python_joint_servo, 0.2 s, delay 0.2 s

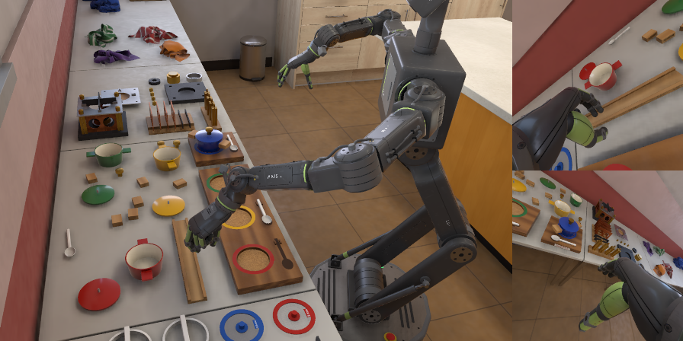R joints 66 91 -69 134 61 -62 50, 388 -335 227, -1 0 -100, 100 0 -1, 96, tips 15 -12 123, 21 106 124, 4 106 125, -13 107 122, -28 104 102. L joints 82 60 -107 80 53 -47 72, 565 448 84, -2 -1 -100, -87 -50 2, 28, tips 15 -25 124, 24 -68 125, 7 -68 125, -10 -40 66, -21 -39 60. Torso joints 456. Base. Camera 340 1321 936, 9 -82 -56, -99 -14 4
right.servo_j([1.157, 1.583, -1.201, 2.336, 1.071, -1.089, 0.876])
right.gripper.move(0.096)
right.move_thumb(0.015, -0.012, 0.123)
right.move_index(0.021, 0.106, 0.124)
right.move_middle(0.004, 0.106, 0.125)
right.move_ring(-0.013, 0.107, 0.122)
right.move_little(-0.028, 0.104, 0.102)
left.servo_j([1.431, 1.049, -1.873, 1.392, 0.919, -0.826, 1.253])
left.gripper.move(0.028)
left.move_thumb(0.015, -0.025, 0.124)
left.move_index(0.024, -0.068, 0.125)
left.move_middle(0.007, -0.068, 0.125)
left.move_ring(-0.010, -0.040, 0.066)
left.move_little(-0.021, -0.039, 0.060)
torso.move(0.456)
base.move(0.000, 0.000, 0.000)

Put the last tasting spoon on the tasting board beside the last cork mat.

right.servo_j([1.157, 1.584, -1.201, 2.337, 1.071, -1.088, 0.877])
left.servo_j([1.427, 1.032, -1.863, 1.313, 0.961, -0.804, 1.193])
left.gripper.move(0.029)
